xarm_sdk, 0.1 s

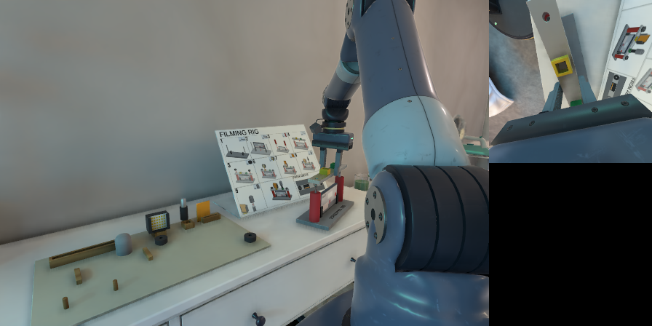R 462 -371 1059, 4 0 -100, 96 29 4, 33. Base. Camera -45 331 1263, 79 -58 -21, -59 -80 -1
arm.set_servo_cartesian([462.3, -370.7, 1059.0, 177.6, 0.4, 106.8])
arm.set_gripper_position(257)
base.move(0.0, 0.0, 0.0)

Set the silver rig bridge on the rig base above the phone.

arm.set_servo_cartesian([461.9, -370.5, 1057.4, 177.6, 0.4, 106.6])
arm.set_gripper_position(178)
